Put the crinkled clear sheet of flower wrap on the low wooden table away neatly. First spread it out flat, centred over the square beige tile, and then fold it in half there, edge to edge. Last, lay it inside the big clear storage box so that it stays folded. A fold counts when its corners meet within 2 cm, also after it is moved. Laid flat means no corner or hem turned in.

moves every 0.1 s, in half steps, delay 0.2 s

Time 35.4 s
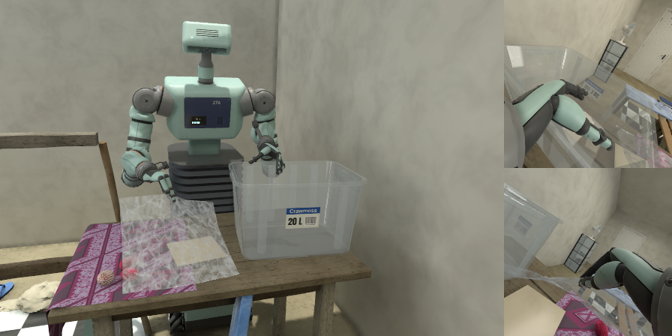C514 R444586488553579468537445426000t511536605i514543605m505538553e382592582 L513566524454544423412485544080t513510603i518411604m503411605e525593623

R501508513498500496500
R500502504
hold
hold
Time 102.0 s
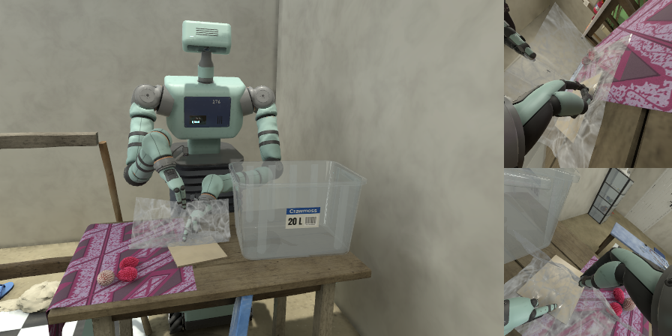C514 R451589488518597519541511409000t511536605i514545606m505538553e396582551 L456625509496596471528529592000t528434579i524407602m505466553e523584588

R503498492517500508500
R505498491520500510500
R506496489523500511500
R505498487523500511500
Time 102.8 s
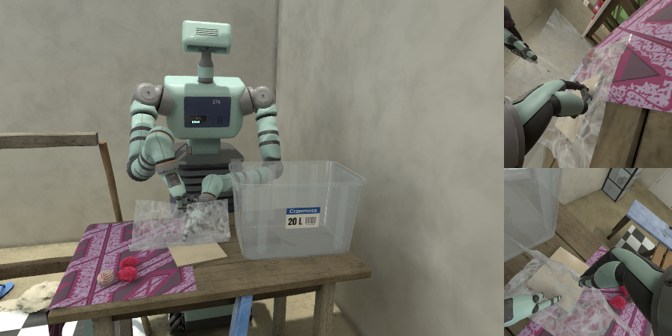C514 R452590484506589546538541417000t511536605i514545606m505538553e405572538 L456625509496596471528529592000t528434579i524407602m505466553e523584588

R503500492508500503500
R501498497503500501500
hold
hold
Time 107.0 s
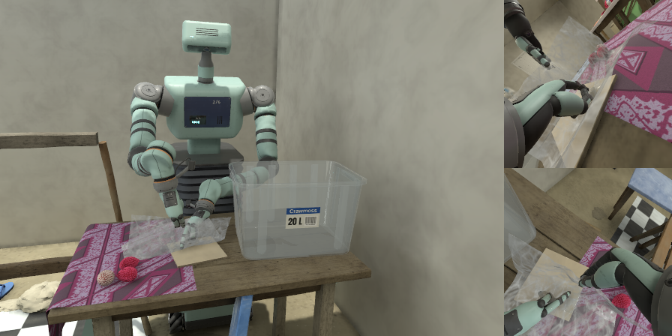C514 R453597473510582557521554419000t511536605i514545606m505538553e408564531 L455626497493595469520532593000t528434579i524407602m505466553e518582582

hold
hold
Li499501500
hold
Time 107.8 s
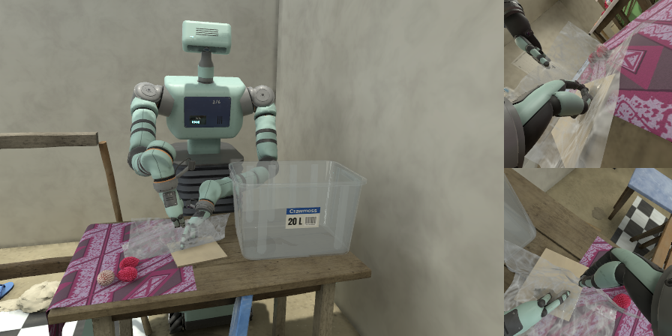C514 R453597473510582557521554419000t511536605i514545606m505538553e408564531 L455627497493595469520532593000t528434579i524408602m505466553e518582582

hold
hold
hold
hold
hold
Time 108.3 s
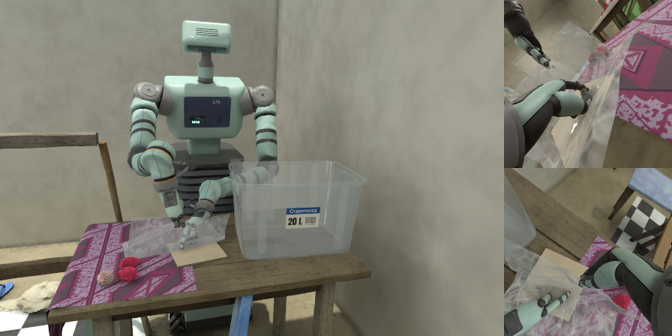C514 R453597473510582557521554419000t511536605i514545606m505538553e408564531 L455627497493595469520532593000t528434579i524408602m505466553e518582582

hold
hold
hold
hold
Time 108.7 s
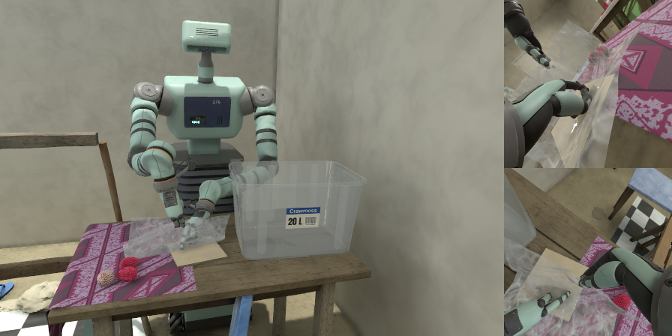C514 R453597473510582557521554419000t511536605i514545606m505538553e408564531 L455627497493595469520532593000t528434579i524408602m505466553e518582582

R499496507500504500500 L503496507i499501500
R497494512498508501500 L507496514
R497494517496510500500 L510496517
R496494520496512500500 L511496519i500500499
R495494518497510499500 L510496517
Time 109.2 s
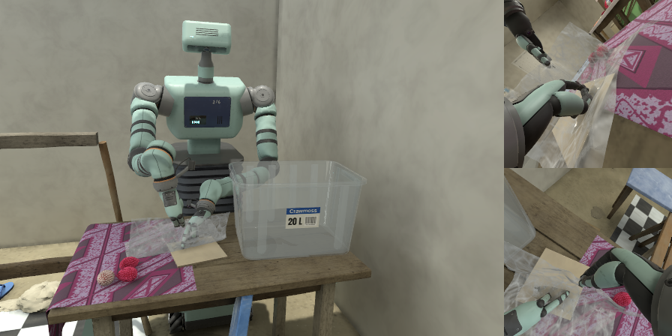C514 R453597474512582556518553417000t511536605i514545606m505538553e407566533 L456626499493595469520532593000t528434579i524408602m505466553e520583584

R496494515499508498500 L508494516
L503484512i500499500
L499474507i500500501
L489464505499502498500i500500501e501492488
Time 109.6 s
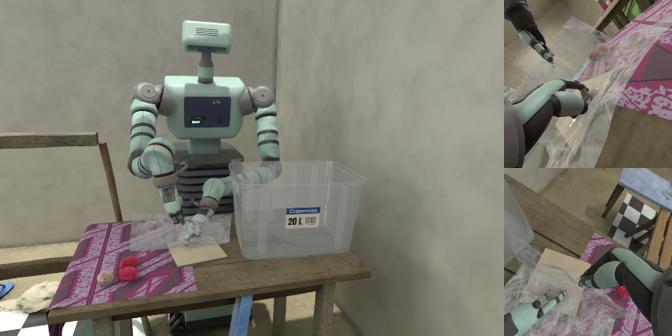C514 R452596477516583553513551415000t511536605i514545606m505538553e406569535 L458626502493595469520532593000t528434579i524409601m505466553e522584586

L477458502500506496500
L460464494502514490500
L447480490500520487500
L444496484499520487500
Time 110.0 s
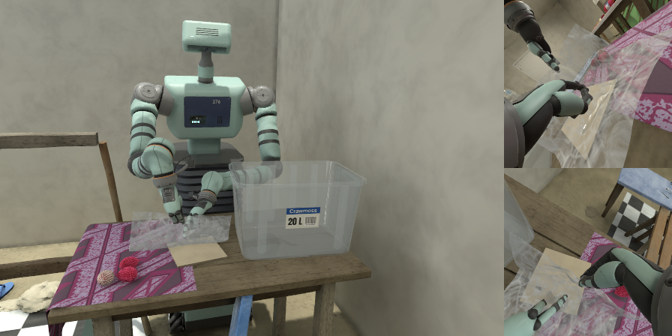C514 R452596477517583553512552415000t511536605i514545606m505538553e406569536 L454618502494595469524531592000t528434579i524408602m505466553e520581582

L453506480499518489500
L466510483498514492500
L477508489497510495500
L487504495
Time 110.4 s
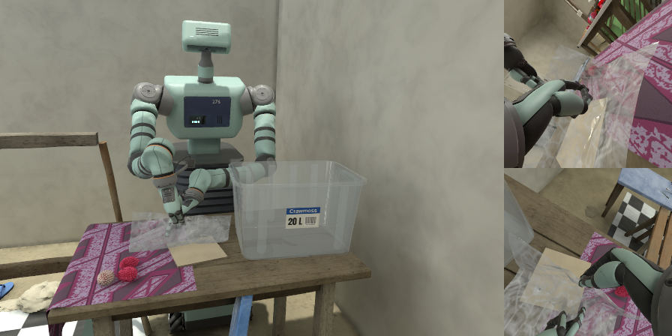C514 R452596477517583553513552415000t511536605i514545606m505538553e406569536 L443619498499595469540528587000t528434579i524408602m505466553e513577575

hold
hold
hold
hold
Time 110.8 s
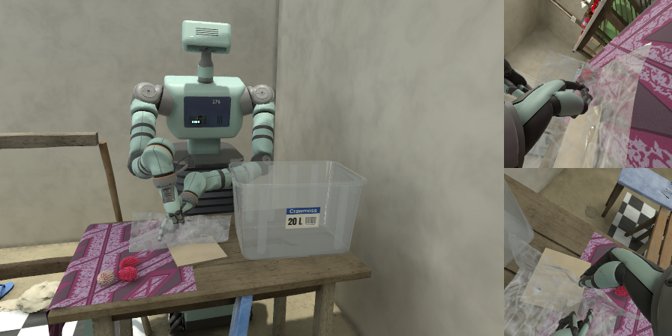C514 R452596477517583553513552415000t511536605i514545606m505538553e406569536 L441620497500595469543529586000t528434579i524408602m505466553e511576574

L499498498499502498500
L497502495496506497500
L496508491495508494500
L495514489495508489500
L494514492496506491500
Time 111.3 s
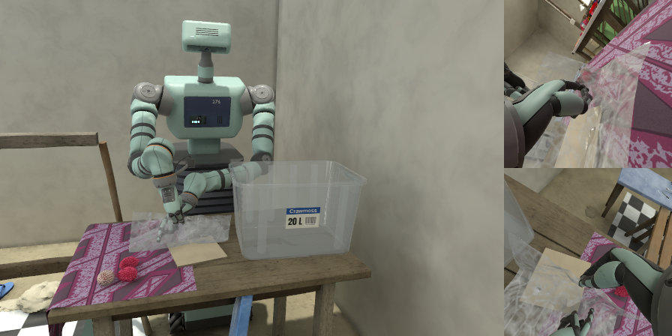C514 R452596477517583553513552415000t511536605i514545606m505538553e406569536 L440621495501594467547529584000t528434579i524408602m505466553e511575572

R500496504498500501500 L496514495
R499494507496500500500 L499512498
R498494510493498499500 L500510500
R497492517488494499500
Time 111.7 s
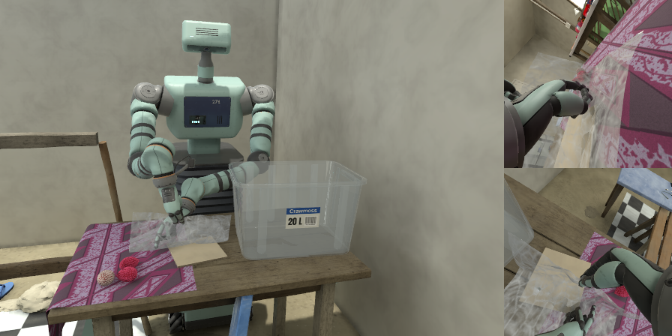C514 R452596478517584552513550415000t511536605i514545606m505538553e406570536 L439625493504594465550528582000t528434579i524408602m505466553e508574571

R496490524483492497500 L501500502
R493490528480492496500
R491490528478492495500
R492490530476492496500
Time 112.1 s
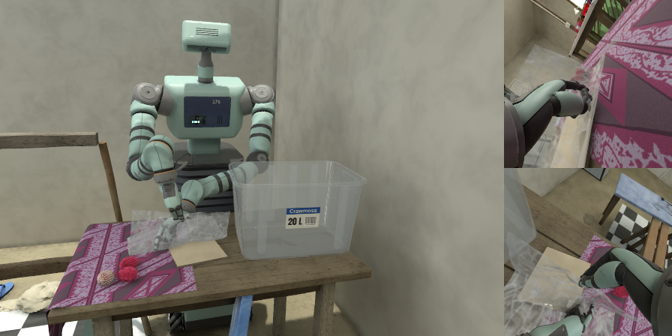C514 R451595481516588544517541411000t511536605i514545606m505538553e403574540 L439626493504594465550529582000t528434579i524408602m505466553e507574571

R492492530478492495500
R492494530478492495500
R491496528477494493500
R493496528479494492500
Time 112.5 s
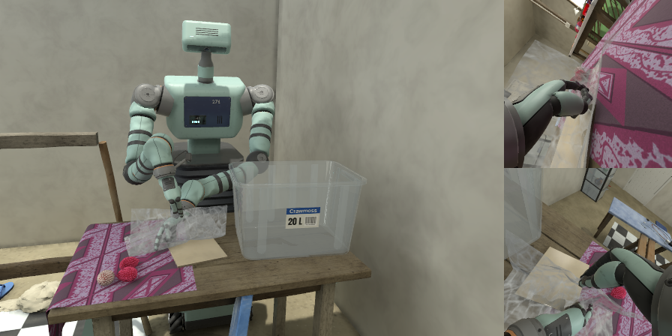C514 R449594487517595526525522406000t511536605i514545606m505538553e395582550 L439626493504594465550529582000t528434579i524408602m505466553e507574571

R494498525482494495500
R495498518486496498500 Li501499500
R497498512490498498500
hold
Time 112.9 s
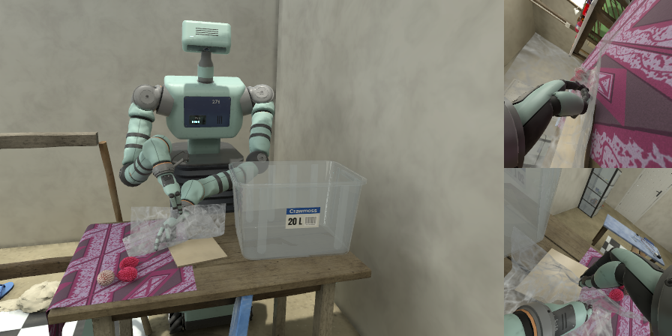C514 R447594492520597513529507405000t511536605i514545606m505538553e389585558 L439626493504594465550529582000t528434579i524408602m505466553e507574571

Li500501500
hold
hold
hold
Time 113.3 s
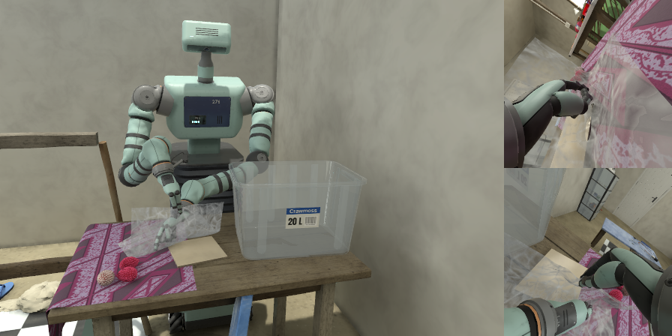C514 R447594492521597512529505405000t511536605i514545606m505538553e388586559 L439626493504594465550529582000t528434579i525408602m505466553e507574571

hold
hold
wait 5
L498496510e505498496
L495496518
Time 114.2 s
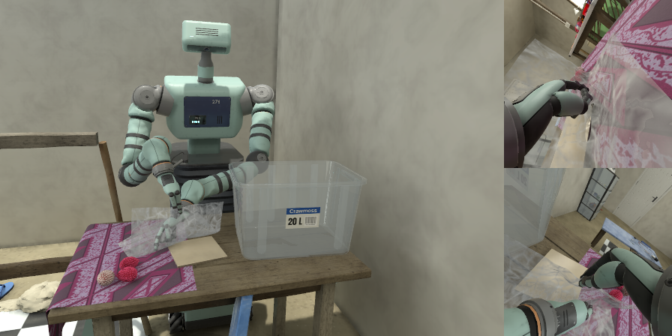C514 R447594492521597512529505405000t511536605i514545606m505538553e388586559 L439626493504594465550529582000t528434579i525408602m505466553e507574571

L495494522
L497492526
L504488527
L512480530
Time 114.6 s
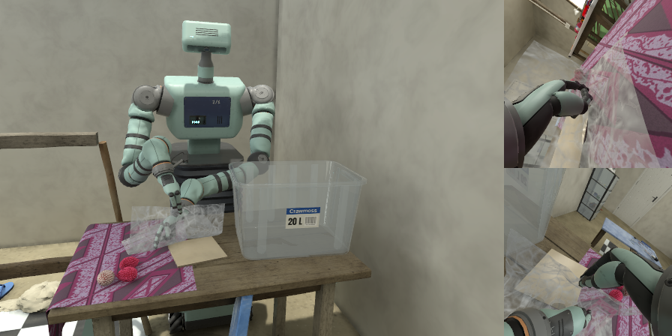C514 R447594492521597512529505405000t511536605i514545606m505538553e388586559 L438626497504594465550529582000t528434579i525408602m505466553e508575572

L521474536
L530470541
L537472547499500503500
L544476552501498506500
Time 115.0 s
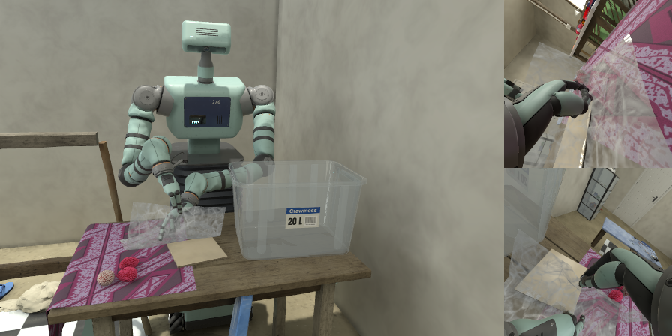C514 R447594492521597512529505405000t511536605i514545606m505538553e388586559 L442621505504594465550529582000t528434579i525408602m505466553e516579578

L552480555503498507500e563512539
L557480560503498507500e566508542
R500498504497502499500 L557476560502496508500e565506549
R499498507494504496500 L557472560501494511500
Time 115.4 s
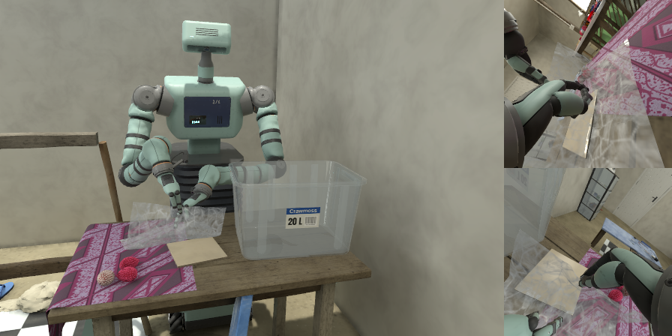C514 R447594492521597512529505405000t511536605i514545606m505538553e388586559 L453616517499594466548530583000t528434579i525408602m505466553e530583587

R499496512489508492500 L557464555500494513500
R500498518485512492500 L555458552496492515500
R499500521482514489500 L551458547496490515500
R499500522479514488500 L544462541496492515500
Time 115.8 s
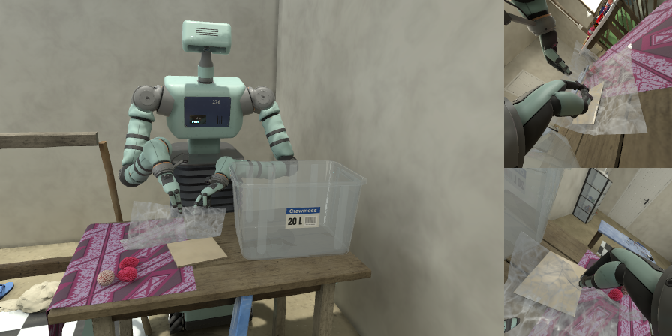C514 R447595494526596503524497403000t511536605i514545606m505538553e387588565 L465609529492593465540535584000t528434579i525408602m505466553e543583601

R498502523476510491500 L531470529498494510500e533490533
R498504525474508497500 L519482518499496507500
R498504523471504500500 L509492509
R498506523472498502500
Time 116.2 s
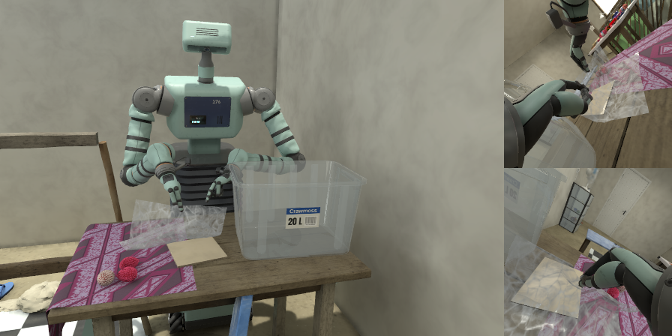C514 R447595498532594484515478403000t511536605i514545606m505538553e383591577 L472603536485592463533540585000t528434579i525408602m505466553e550581610

R498508523473494504500
R498508523473492504500
R497510521474488501500
R496512520476486496500
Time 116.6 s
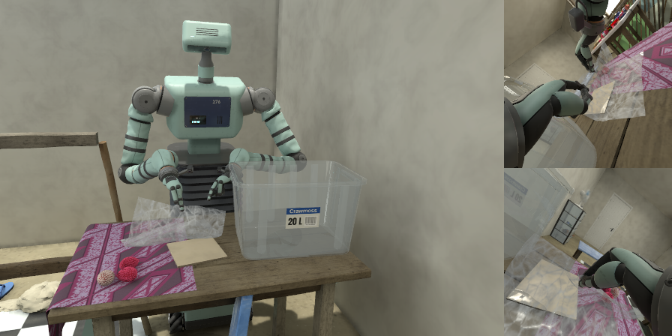C514 R447597503530589465519459411000t511536605i514545606m505538553e376591586 L473603536485592463533540585000t528434579i525408602m505466553e550581610

R495514518478484495500
R494514516477482493500
R500496500500500500500
hold
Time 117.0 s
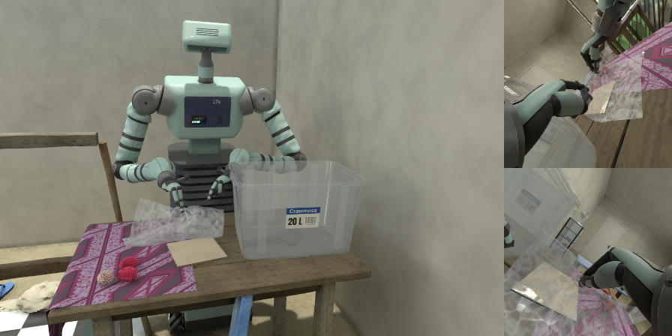C514 R446599505534583457525448418000t511536605i514545606m505538553e369589590 L473603536485592463533540585000t528434579i525408602m505466553e550581610

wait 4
R498498501
hold
Re513504509
Re529510524
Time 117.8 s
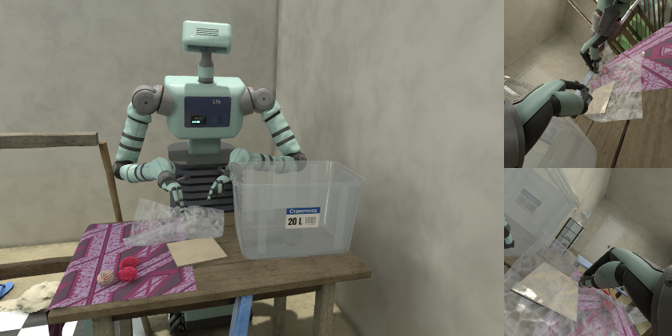C514 R446599505534584457525448418000t511536605i514545606m505538553e369589590 L473603536485592463533540585000t528434579i525408602m505466553e550581610

Re539512532
Re532508525
hold
hold
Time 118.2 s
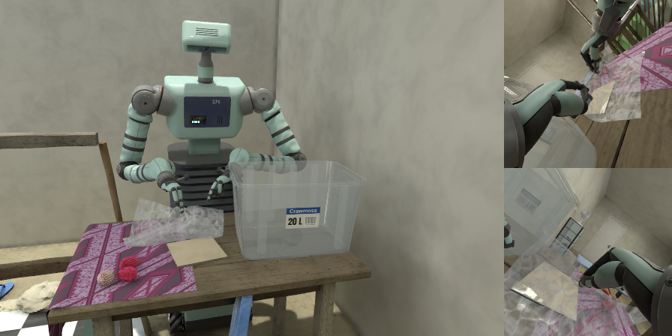C514 R446599505534584457525448418000t511536605i514545606m505538553e376591596 L473603536485592463533540585000t528434579i525408602m505466553e550581610

hold
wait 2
Lt500502502i499500500m500500501
Lt499515515i497501501m500503511
Lt495535525i495503502m499489537
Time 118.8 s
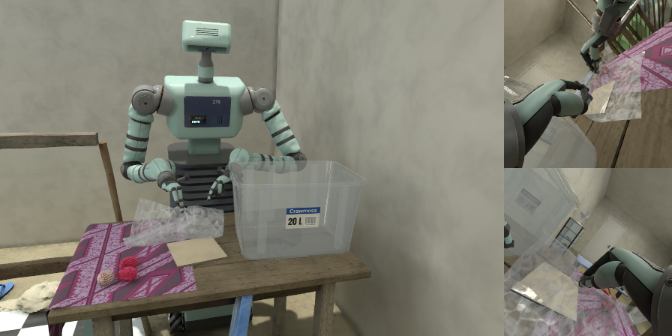C514 R446599505534584457525448418000t511536605i514545606m505538553e376591596 L473603536485592463533540585000t528435580i524408602m505466554e550581610

Lt490564522i495503502m499460548
Lt489556512i496502501m499450538
Lt489542501m499455516
Lt493522496m500476502
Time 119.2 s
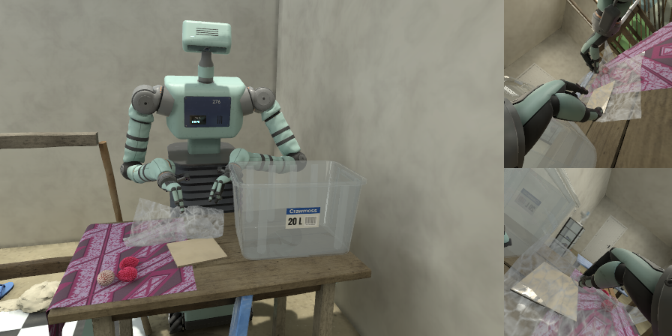C514 R446599505534584457525448418000t511536605i514545606m505538553e376591596 L473603536485592463533540585052t520488607i519410604m504436603e550581610

Lm500488499
hold
hold
hold
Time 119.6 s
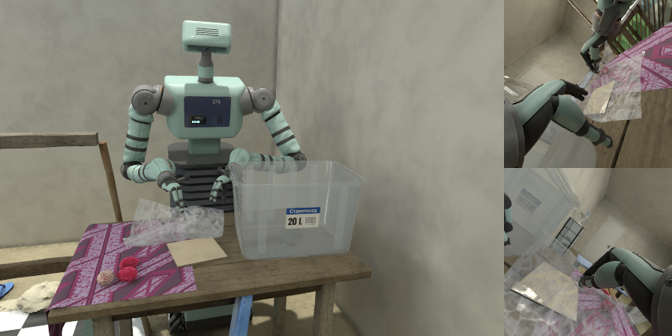C514 R446599505534584457525448418000t511536605i514545606m505538553e376591596 L473603536485592463533540585080t513510603i518411604m503411605e550581610

Lt500501500
hold
Lt500499500i500501500
L498498501499502498500t500499500
L495500503499506494500t500497501i500502501m500502500
L490504502500512487500i500502501
L487506501500518482500t500496501i500505501m500503500
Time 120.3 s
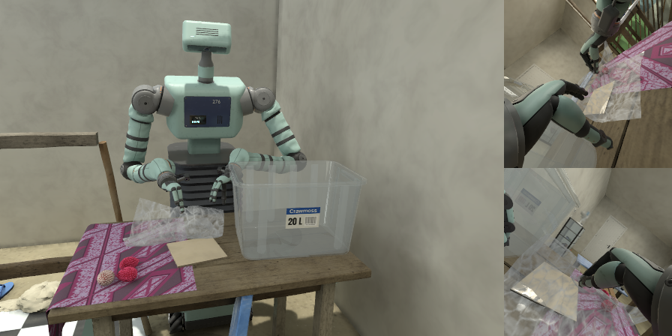C514 R446599505534584457525448418000t511536605i514545606m505538553e376591596 L472603536486592463535540585080t513509603i518412604m503411605e550581609

L483508501499522478500t500495501i500504501m500501500
L481510502500524476500t500491502i500505502m500502501
L481510502499524474500t500496500i500503500m500505500
L481508502499526474500t500497500i500504500
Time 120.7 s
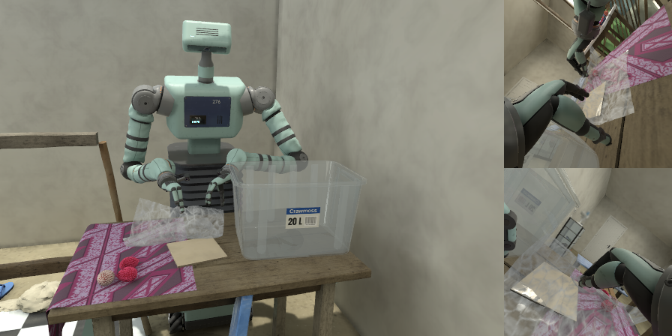C514 R446599505534584457525448418000t511536605i514545606m505538553e376591596 L469605536495593464554533578076t513504605i518416606m503413605e551579601

L481510502500526476500t500499499m500504500
L480512500500524476500t500498499i500502499m500505500
L478510501499524474500t500497499i500503499m500505500e486482447
L476512500499524474500t500496500i500504500m500505500
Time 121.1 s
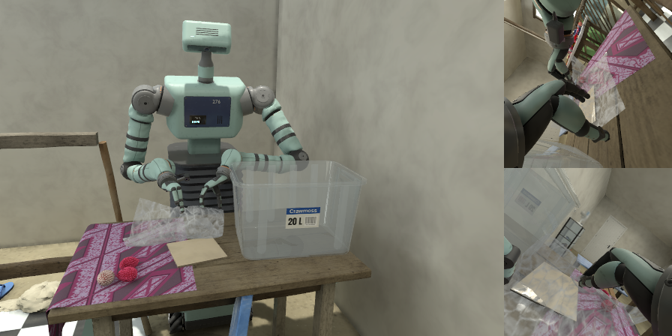C514 R446599505534584457525448418000t511536605i514545606m505538553e376591596 L465608536507593463573521565067t513500605i518421606m504419605e549576592

L471514500500524476500t500494500i500505500m500505500
L469516499501520479500i500505500m500505500
L464520495501512488500t500498500i500501500m500501500
L464524493500506496500t500493500i500504500m500502500
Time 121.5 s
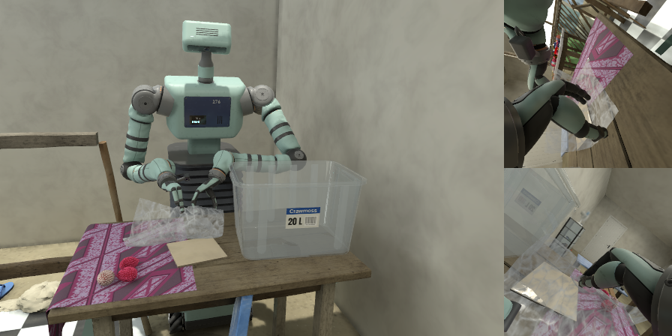C514 R446599505534584457525448418000t511536605i514545606m505538553e376591596 L459612536517590460586506551055t513494604i518427605m504426605e544573582

L471526494t500498500i500502500m500501500
L481526498t500494500i500505500m500503500
L487526500t500503500i500499500m500501500
L489524501
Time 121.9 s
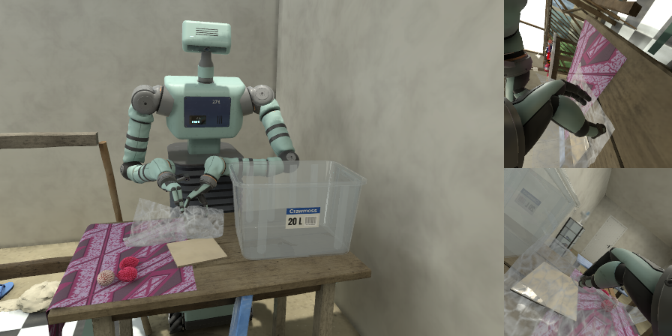C514 R446599505534584457525448418000t511536605i514545606m505538553e376591596 L453618534518590460587504549049t513490604i517430605m504428605e537575580

L494518501
L498512501
L500506500
hold
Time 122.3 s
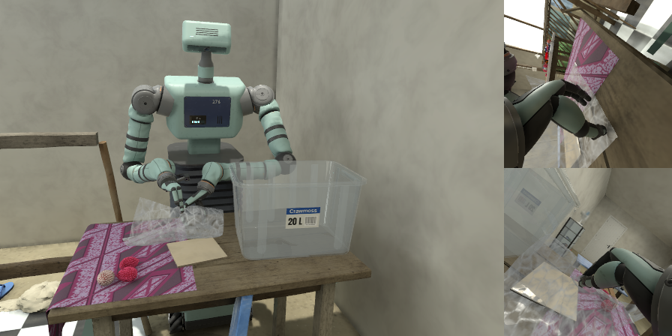C514 R446599505534584457525448418000t511536605i514545606m505538553e376591596 L452623534518590460587504549052t513493604i518428605m504428605e535577581

hold
Lt500499500
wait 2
R501498502499500498500 L509498496498502501500
R501500502499498498500 L515498491497504499500t501499500
R501502502497498499500 L518498487497504499500e517484485
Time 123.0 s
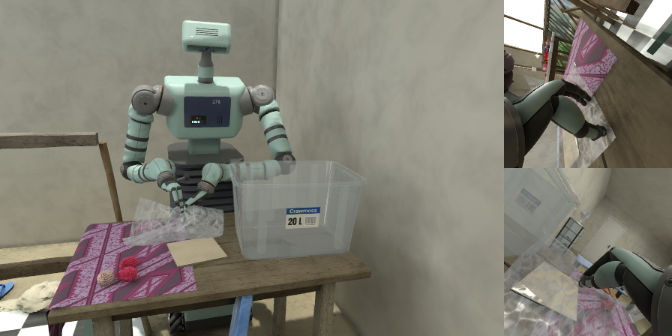C514 R446600505535583457525448418000t511536605i514545606m505538553e376591596 L452623533518590460587505548052t512493604i518428605m504428605e536577581

R499502503497498499500 L521498484497504499500
R499504503496496497500 L523498483497504499500
R498506501496496495500 L522498485496504500500
R498508501496496495500 L522498485495504498500
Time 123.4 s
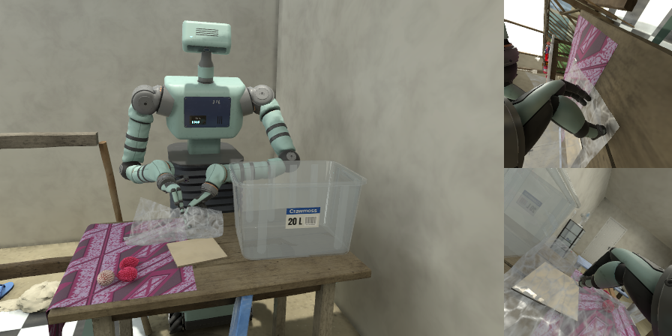C514 R446601505537582456526446420000t511536605i514545606m505538553e374590596 L456623530517589457589505546051t513492604i518428605m504428605e540573578

R499508503496496497500 L521500484t501501501
R499504503498496496500 L521500484497504499500
R501502502 L522498485497504499500
R500502500499498498500 L520500486497504499500t501501500
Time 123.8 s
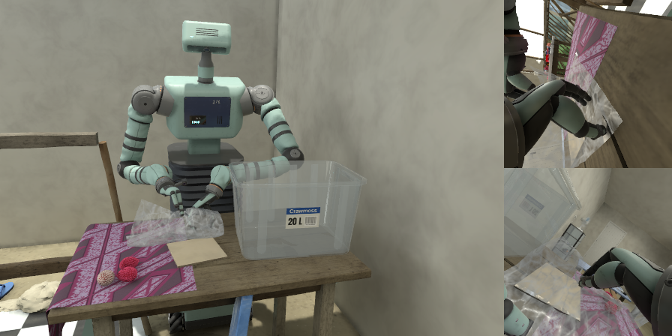C514 R446603505540580456526443422000t511536605i514545606m505538553e372590597 L461623526517587455590505543052t513493605i518428605m504428605e543570577

R500502500497498499500 L515500489
L508500494498502501500t500499500i500503500m500501500
Lt500494500i500506500m500503500
Lt501491500i500507500m500504500
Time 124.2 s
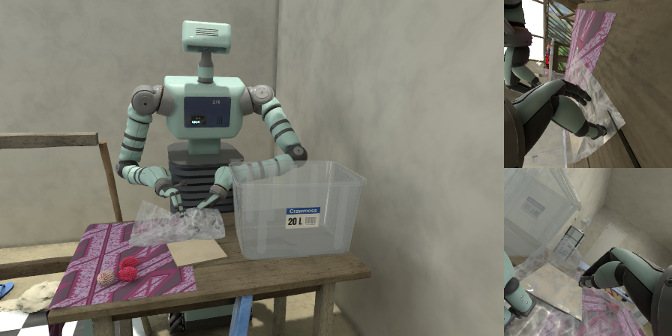C514 R446604505541579455527442423000t511536605i514545606m505538553e371589597 L464623524516587453591505541052t513493605i518429605m504428605e545568576

Lt501493500
Lm500503500
Li500502500m500503500
R499496503 L499496503m500503500
R499494503 L498490505t501499500m500503500
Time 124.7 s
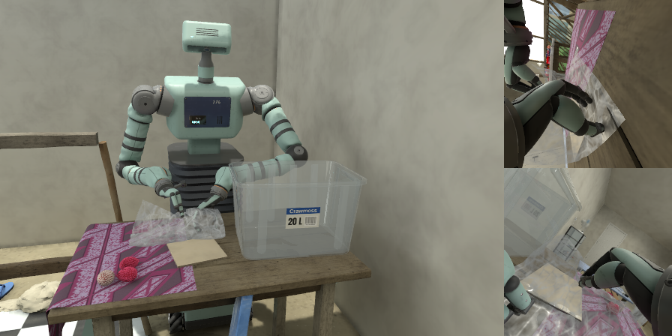C514 R446604505541579455527442423000t511536605i514545606m505538553e371589597 L464623524516587453591505541041t512488605i517435605m504433605e546568576

R499490503 L496484511500502500500t501499500i500502500m500503500
R499488503499502503500 L490486522500506500500
R499490503 L485492534498508501500t500505500i500493500m500494500
R501490502499502503500 L486498531498508501500t500507500i500491500m500492500
